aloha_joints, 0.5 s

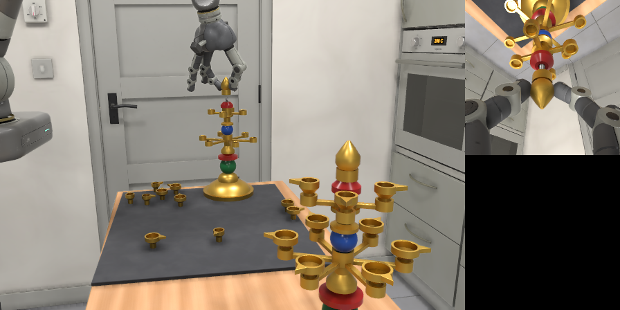R joints 23 23 38 95 -17 60 -148, 651 142 333, 20 28 -94, -80 59 0, 23, tips 0 -25 175, 30 101 174, 0 22 178, -30 95 176. Torso joints 840. Base. Camera 616 -1077 438, 4 97 -25, 100 -5 -2
[0.403, 0.403, 0.669, 1.659, -0.295, 1.050, -2.587, 0.15, 0.000, -0.025, 0.175, 0.030, 0.101, 0.174, 0.000, 0.022, 0.178, -0.030, 0.095, 0.176, 0.840, 0.000, 0.000, 0.000]

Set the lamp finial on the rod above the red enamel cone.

[0.386, 0.421, 0.657, 1.672, -0.308, 1.022, -2.564, 0.06, 0.000, -0.012, 0.171, 0.030, 0.101, 0.174, 0.000, 0.002, 0.170, -0.030, 0.094, 0.176, 0.840, 0.000, 0.000, 0.000]
